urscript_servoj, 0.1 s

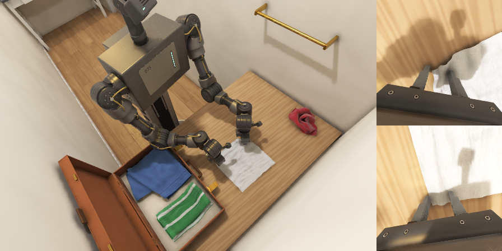R joints 19 -6 -33 85 39 -105 95, 490 -63 794, 1 9 -100, 99 -16 0, 45. L joints 24 -8 0 78 -56 -105 -79, 537 143 796, 8 7 -99, 68 -73 0, 45. Torso joints 810. Base. Camera 749 -359 1927, -41 28 -87, 74 66 -14
servoj([0.3392, -0.1107, -0.5680, 1.4910, 0.6742, -1.8304, 1.6572]) # right
rq_move(150) # right
servoj([0.4171, -0.1474, -0.0011, 1.3677, -0.9799, -1.8244, -1.3820]) # left
rq_move(150) # left
set_torso([0.810])
set_base([0.000, 0.000, 0.0000])

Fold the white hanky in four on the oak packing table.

servoj([0.3325, -0.1073, -0.5752, 1.4991, 0.6760, -1.8316, 1.6618]) # right
servoj([0.4080, -0.1520, 0.0100, 1.3838, -0.9841, -1.8347, -1.3898]) # left
set_base([0.000, 0.000, 0.0001])
